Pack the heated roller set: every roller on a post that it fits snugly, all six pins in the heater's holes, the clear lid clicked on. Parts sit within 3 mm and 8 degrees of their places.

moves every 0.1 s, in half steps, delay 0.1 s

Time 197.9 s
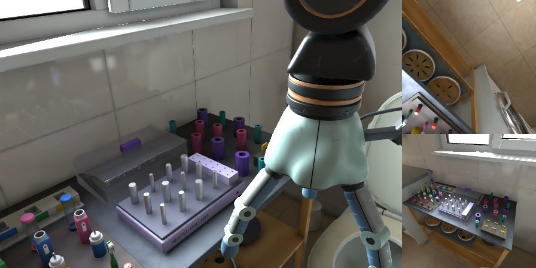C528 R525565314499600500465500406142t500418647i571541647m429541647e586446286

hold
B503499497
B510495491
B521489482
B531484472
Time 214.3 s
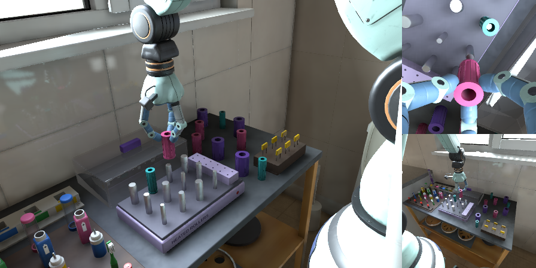C528 R476587414499600501427499569024t500480645i517510645m484509645e524463377

R497508497
hold
hold
hold
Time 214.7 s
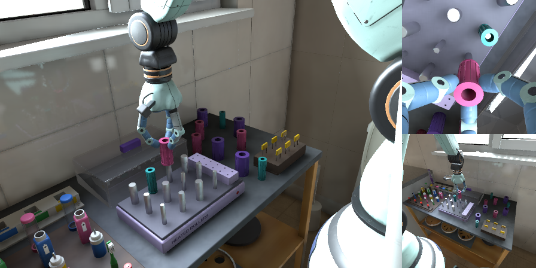C528 R475589414499600500427499569024t500480645i517510645m484509645e524463378

R501506502
R501514502499500498500
R501520502
R500524503
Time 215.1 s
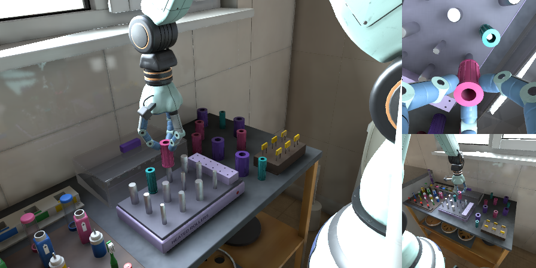C528 R476592414500600500427500569024t500480645i517510645m484509645e522465379

R498538501
R500550500t500509496i488493494m512493494
R500546500t500503499i496498498m504498498
R500532500t500499500i501501500m499501500
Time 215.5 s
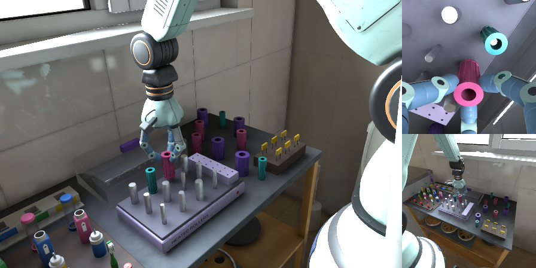C528 R475601414500600500427500569024t500479645i518510645m483509645e518470382

R500516500t500498500i502501500m498501500
hold
R500500500
hold
R500498500
R500484500
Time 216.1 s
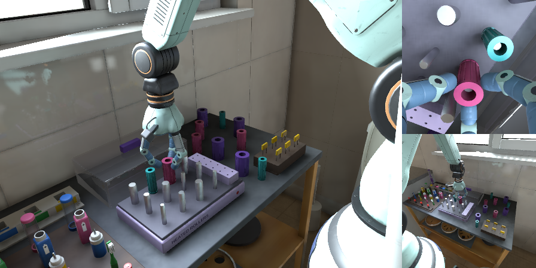C528 R475603414500600500427500569029t500477645i520511645m481510645e517471383

R503468503
R518462522
R536466546t500494500i505503500m493504500
R549488566t500490501i509505501m490506501
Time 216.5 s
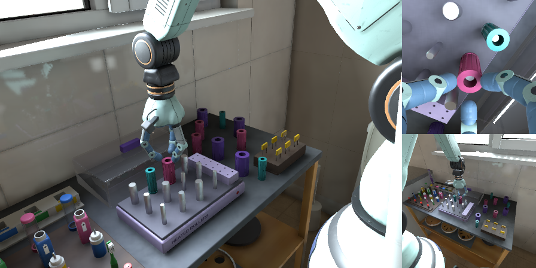C528 R478597417500600500427500569029t500477645i520511645m481510645e522467383

R558510576
R562520584t500494501i506504501
R563520583
R562520581503500500500m498501500
